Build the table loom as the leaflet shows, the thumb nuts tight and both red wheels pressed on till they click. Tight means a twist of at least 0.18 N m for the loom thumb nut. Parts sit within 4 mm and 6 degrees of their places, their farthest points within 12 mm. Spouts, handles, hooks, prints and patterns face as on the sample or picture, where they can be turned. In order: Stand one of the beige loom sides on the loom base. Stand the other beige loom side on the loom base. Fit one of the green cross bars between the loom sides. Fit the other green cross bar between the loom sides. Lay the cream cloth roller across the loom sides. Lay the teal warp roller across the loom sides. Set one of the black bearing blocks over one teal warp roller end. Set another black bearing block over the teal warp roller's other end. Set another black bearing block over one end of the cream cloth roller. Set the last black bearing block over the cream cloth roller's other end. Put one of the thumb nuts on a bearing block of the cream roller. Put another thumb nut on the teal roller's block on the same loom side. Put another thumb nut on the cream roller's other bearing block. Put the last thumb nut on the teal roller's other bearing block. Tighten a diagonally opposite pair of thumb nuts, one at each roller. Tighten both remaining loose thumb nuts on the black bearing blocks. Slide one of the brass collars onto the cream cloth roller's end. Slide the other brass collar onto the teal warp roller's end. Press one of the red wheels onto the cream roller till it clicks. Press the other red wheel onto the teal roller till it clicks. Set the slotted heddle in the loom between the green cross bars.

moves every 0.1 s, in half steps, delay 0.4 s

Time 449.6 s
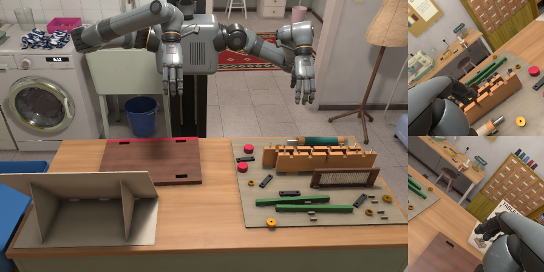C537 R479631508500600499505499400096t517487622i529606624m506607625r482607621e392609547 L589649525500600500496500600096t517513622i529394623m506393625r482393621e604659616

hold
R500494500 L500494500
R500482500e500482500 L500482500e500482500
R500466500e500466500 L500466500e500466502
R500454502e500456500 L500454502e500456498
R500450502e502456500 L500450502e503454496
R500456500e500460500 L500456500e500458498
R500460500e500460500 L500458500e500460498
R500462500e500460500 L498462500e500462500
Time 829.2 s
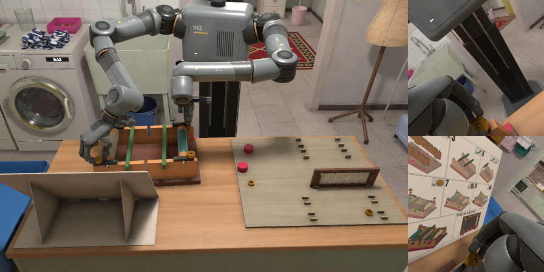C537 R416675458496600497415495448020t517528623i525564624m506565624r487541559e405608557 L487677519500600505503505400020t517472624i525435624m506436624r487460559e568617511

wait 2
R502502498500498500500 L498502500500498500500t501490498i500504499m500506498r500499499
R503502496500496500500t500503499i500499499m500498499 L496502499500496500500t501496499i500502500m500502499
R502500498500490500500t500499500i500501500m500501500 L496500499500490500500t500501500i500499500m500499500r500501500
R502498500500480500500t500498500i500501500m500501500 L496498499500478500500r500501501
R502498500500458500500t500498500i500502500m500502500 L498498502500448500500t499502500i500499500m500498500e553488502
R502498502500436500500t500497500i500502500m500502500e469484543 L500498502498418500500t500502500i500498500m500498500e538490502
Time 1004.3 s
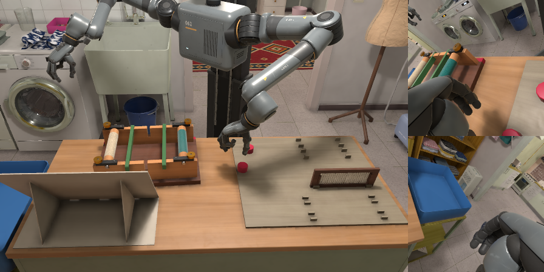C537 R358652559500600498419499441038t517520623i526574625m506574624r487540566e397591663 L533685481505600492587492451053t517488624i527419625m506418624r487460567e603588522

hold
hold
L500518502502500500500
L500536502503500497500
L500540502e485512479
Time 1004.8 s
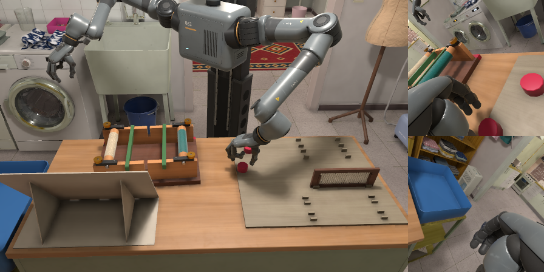C537 R358652559500600499419499441038t517520623i526574625m506574624r487540566e397591663 L539694481500600499589500454053t517488624i527419625m506419624r487460567e600588519

L500536500
L502522501
hold
hold
R500500500
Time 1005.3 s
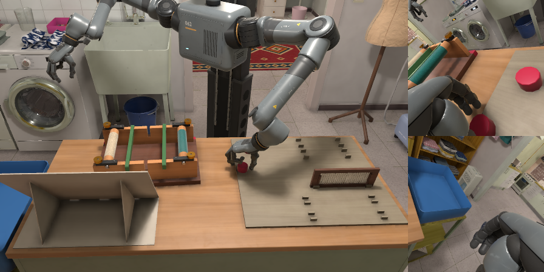C537 R358652559500600499419499441038t517520623i526574625m506574624r487540566e397591663 L539701481501600501589499454053t517488624i527419625m506419624r487460567e597590515

hold
hold
hold
R500500502 L498500500
hold
hold
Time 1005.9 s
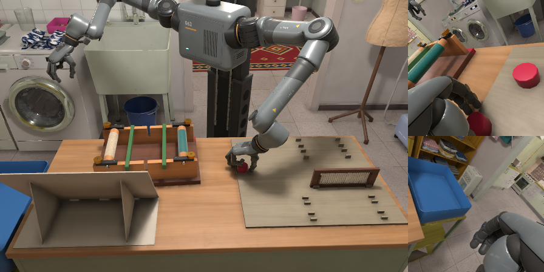C537 R358652559500600499419499441038t517520623i526574625m506574624r487540566e397591663 L539703481501600501589499454053t517488624i527419625m506419624r487460567e596591514

hold
Lt500494500i499505500m500505500
Lt500489500i499511500m500511500
Lt500488500i499512500m500512500
Lt500489500i499511500m500511500
Lt500497499i500502499m500501499r500500499
Lt501489497i500504498m500503498r500500497
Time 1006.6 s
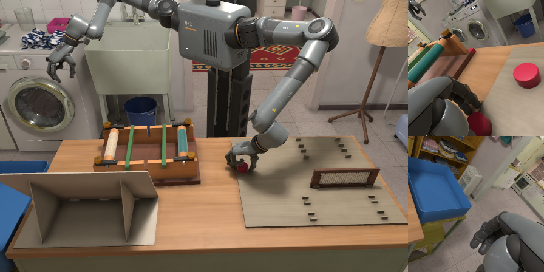C537 R358652559500600499419499441038t517520623i526574625m506574624r487540566e397591663 L539703481501600501589499454051t517487624i527419625m506419624r487460567e596591514

Lt502481495i499507498m500506497
Lt502481495i499509498m500508497r500500497
Lt502481495i499511497m500510497r500500497
Li499512497m500511497r500500497
Lr500500497
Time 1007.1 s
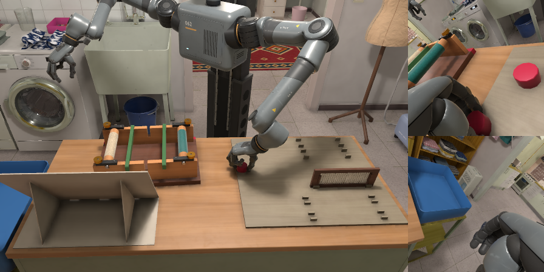C537 R358652559500600499419499441038t517520623i526574625m506574624r487540566e397591663 L539703481501600501589499454033t517478623i526429625m506428624r487460566e596591514

Li499511498r500500497
hold
R508494490501502498500t500495500i501505500m500505500 L496488499498498500500r500499497
R520484470502506493500 L488466501496498501500
R536484444505510486500 L466446504492498502500
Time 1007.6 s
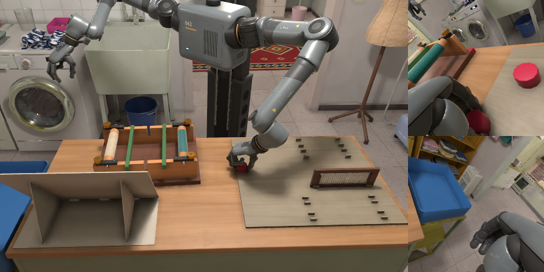C537 R358652559500600499419499441038t517520623i526574625m506574624r487540566e397591663 L539703481501600501589499454030t517476623i526430624m506429624r487460561e596591514

R553492421508514482500i500502500 L436436508484498502500
R562502409509518479500 L412432511477498499500r500499499
R563510406509518477500 L398434513473496500500
R561514407509518477500e484524386 L393440516471494501500
R562518409509518477500e495520388 L391446518470494503500
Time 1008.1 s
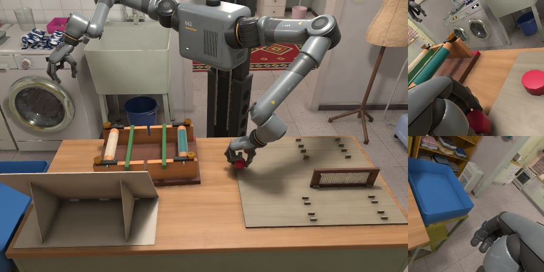C537 R363650553506600500417505445046t517516623i526578625m506579624r487540566e394594657 L535696482500600497589499455030t517476623i526430625m506429624r487459557e599589517

R562520409507518480500e505520387 L392450522468496504500
R562522411507518480500 L391454525468496504500
R561526413507518480500 L390460529466496504500
R561530413507516480500 L389466534464494503500e426502440
R560534411507516480500 L385468536464494503500
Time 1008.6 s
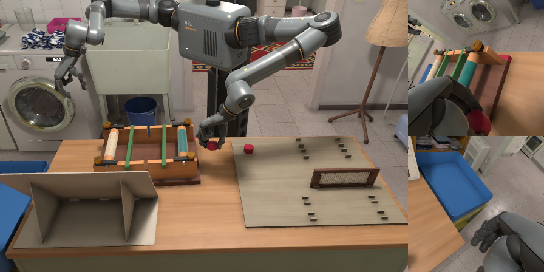C537 R380652528528596506412528461047t517515623i526579625m506579624r487540566e388602627 L508679484501596473591488460030t517476623i526430625m506429624r487458556e599587518

R559540411507518480500 L382472541462494505500
R556546418507516480500 L383480545460494506500
R551552430506514482500 L386486549458494504500
R537552448503512487500 L388492554455494503500e321522476
R520544470501508494500 L388502563455492503500e309524502
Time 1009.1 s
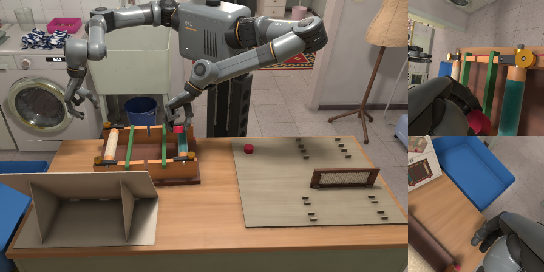C537 R398660503548588508415548478047t517515623i526579625m506579624r487540566e396608598 L477667492501582443593478470030t517476623i526430625m506429624r487458556e581588504

R506528490 L391512568453492503500e311534528
R500512498 L396524573453494503500e320546555
L403538575453494501500e330554581
R502500501500500500500e499500502 L413556575453492501500e348568603
R502500500e500496500 L426568566455492503500e379578612
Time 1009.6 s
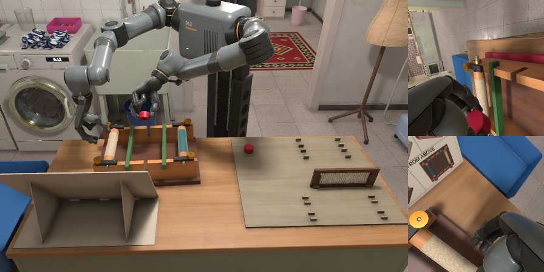C537 R411672486561579506421561491047t517515623i526579625m506579624r487540566e411615578 L449663503502558418595473483030t517476623i526430625m506430624r487458556e536594495

L443580551463494501500e415582605
R502498500 L461578534473498500500e449578585
L482562513485500499500e486568543
L497540497494500499500e503548514
L502520493
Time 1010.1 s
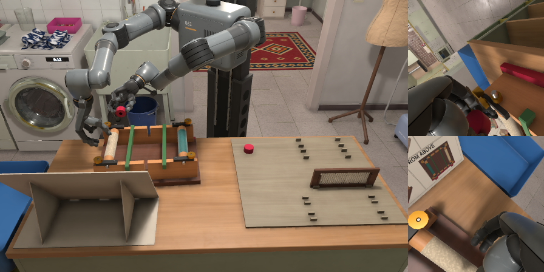C537 R411675486561579506422561491047t517515623i526579625m506579624r487540566e412616577 L420673524508515401596473504030t517476623i526430625m506430624r487458556e493611518

hold
hold
R499500502 L498500500
hold
hold
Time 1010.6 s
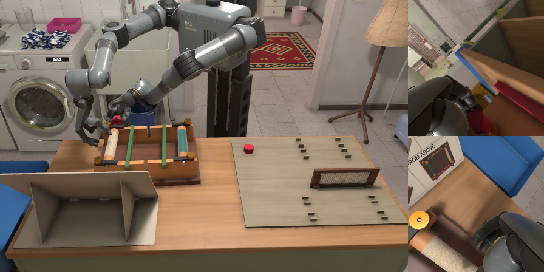C537 R411674485561579506422561491047t517515623i526579625m506579624r487540566e412615577 L415686528510501400596474509030t517476623i526430625m506430624r487458556e487625530

R500500500
hold
R506510501 L501500496502500500500
R516522500498500500500 L501500489504500499500
R525530500 L501500489
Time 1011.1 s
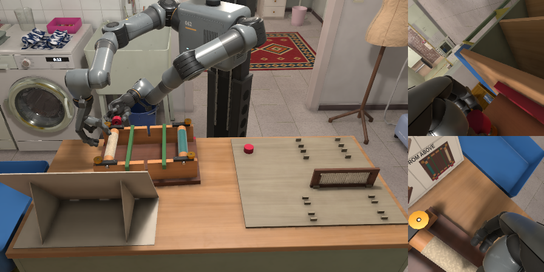C537 R411674486561579506422561491047t517515623i526579625m506579624r487540566e412616577 L415687528509502400596474509030t517476623i526430625m506430624r487458556e487626530

R525532502
R523528503
R517522502
R511514501
R504504501
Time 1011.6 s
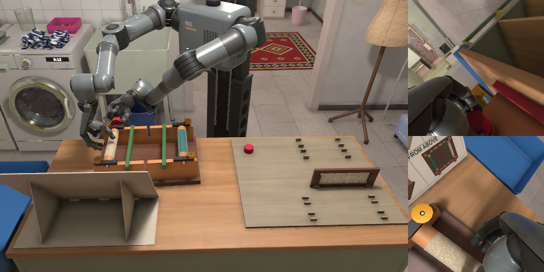C537 R415680486561579505421561491047t517515623i526579625m506579624r487540566e412618578 L415687526509503400596473508030t517476623i526430625m506430624r487458556e488625528

hold
hold
Rt500505500i500495500m500495500
hold
Rt500505500i500495500
Rt500504500i500495500m500496500
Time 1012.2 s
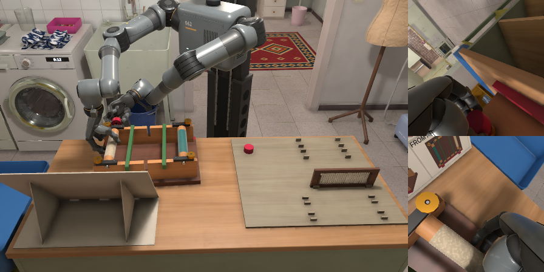C537 R418684486561579505421561491047t517515623i526579625m506579624r487540566e412620578 L415687526509503400596473508030t517476623i526430625m506430624r487458556e488625528

Ri500495500m500496500
Rt500503500i499495500m500496500
Rt500503500i499495500m500496500
Rt500503500i499494500m500496500
Rt500499500i500500499m500496500
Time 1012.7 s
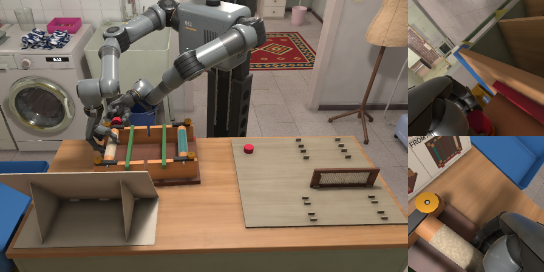C537 R418684486561579505421561491035t517521623i526572625m506573624r487540566e412620578 L415687526509503400596473508030t517476623i526430625m506430624r487458556e488625528

Rt500505499i500496499m500498499
Rt502521495i499489497m500492497r500501498
Rt504535488i499482495m500486494r500500497
Rt505538485i498480493m500483493
Rt505538485i498478493m500482493r500500497
Rr500500497
hold
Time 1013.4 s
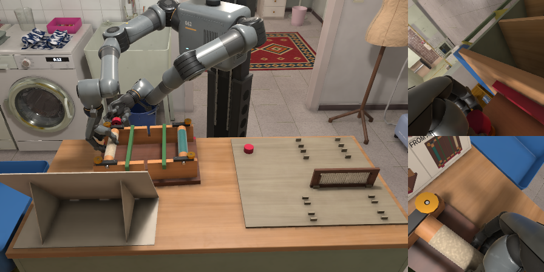C537 R418684486561579505421561491028t517524623i525568625m506568624r487540566e412620578 L415687526509503400596473508030t517476623i526430625m506430624r487458556e488625528

Rm500482492r500500497
hold
L501498496502502501500
Rt505538484r500501498 L501498494
L500500492
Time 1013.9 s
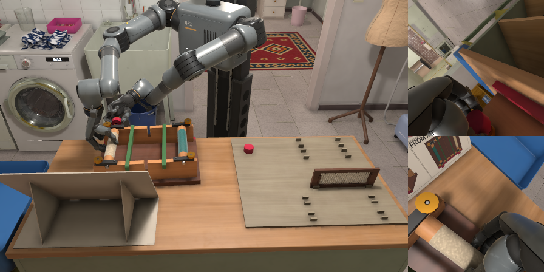C537 R418684486561579505421561491026t516524623i525567625m506567624r487540561e412620578 L415687526509503400596473508030t517476623i526430625m506430624r487458556e488625528

L501500494
Rr500501498 L501500494
L501500496502502501500
L502500493
L502498491500500500500
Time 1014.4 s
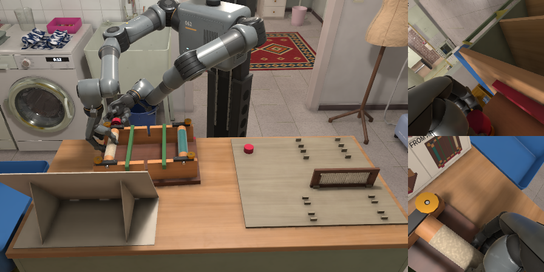C537 R418684486561579505421561491026t516525623i525567625m506567624r487541558e412620578 L415687525509504400596474507030t517476623i526430625m506430624r487458556e489624527

L501498489
L501500489
L501500489
L500500492
R500500502 L501500494
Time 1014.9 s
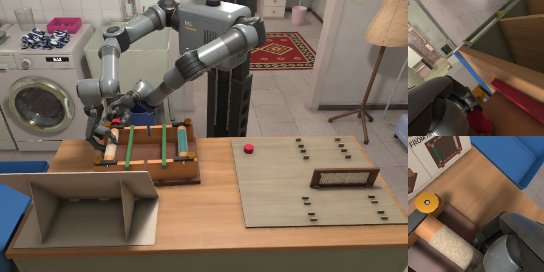C537 R418684486561579505421561491026t516525623i525567625m506567624r487542556e412620578 L415687523508505400596474506030t517476623i526430625m506430624r487458556e489624525

R501500504 L501500496
R501500506 L501500494
R500500508 L502500491
R500500508 L501498489
R499502511 L503498487
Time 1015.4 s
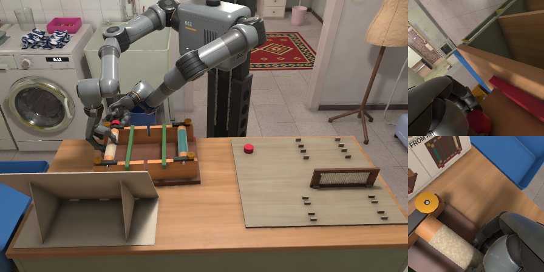C537 R418683486561579505421561491026t516525623i525567625m506567624r487542556e412620578 L415687521508505400596474506030t517476623i526430625m506430624r487458556e490623524

R499502513 L502498483
R500500500500500500500 L500500500500500500500
hold
L501500498
hold
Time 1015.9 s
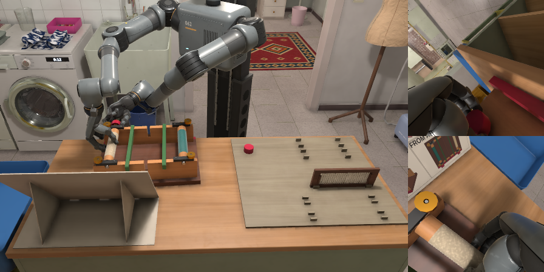C537 R418683487561579504421561490026t517525623i525568625m506568624r487542556e411621579 L415687521507506400596474506030t516476623i526430625m506430624r487458556e490623524

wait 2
R500500502502500500500
L501498498500498500500t504470490i499516495m500514495r500499500
Lt505464487i498520494m500517493
Lt505463486i498521493m500519493
R501500504 L501500496
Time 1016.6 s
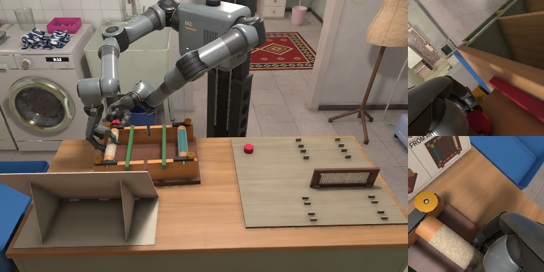C537 R418683486561579504421561490026t517525623i525568625m506568624r487542556e411621579 L415687521507505400596474506030t516477623i526430625m506430624r487458556e490624524

R502500508 L501500494
R500500510 L501500489
R501502512 L501500487
R501502512 L502498483
R499502515 L503498481
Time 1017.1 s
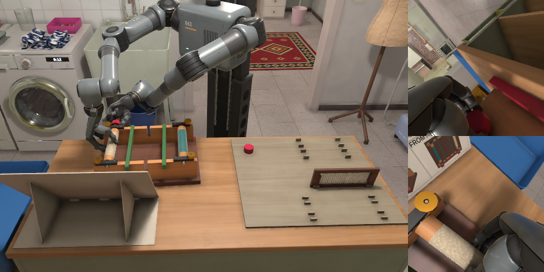C537 R418683487561579504422561490026t517525623i525568625m506568624r487542556e411621579 L415687521508506400596474506029t516476623i526431624m506431624r486457556e490624524

R500502516 L503500477498498500500
R500502518 L503500472t505462485i498520494m500518493
R500500500502500500500 L500498502500500500500
L500500502500498500500
hold
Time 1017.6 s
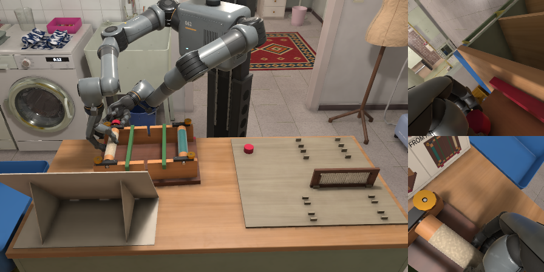C537 R418683487561579504422561490026t518525623i525568625m506568624r487542556e410621581 L415687521507506400596474505029t516476623i526431624m506431624r486457556e490624524

hold
R500500502
hold
R500500502502500501500
R500502500
R501502498
hold
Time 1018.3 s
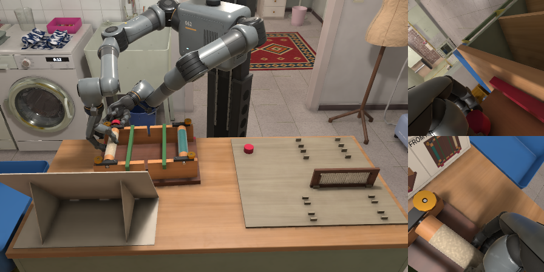C537 R418683487561579504422562490026t517526623i525568625m506568624r487542556e410621580 L415687522508505400596474506029t515476623i526431624m506430624r486457556e490624524

R501502496
hold
L500500500t505466488i499518495m500517494
Lt506463486i498520494m500518493
Rt506537485r500501500
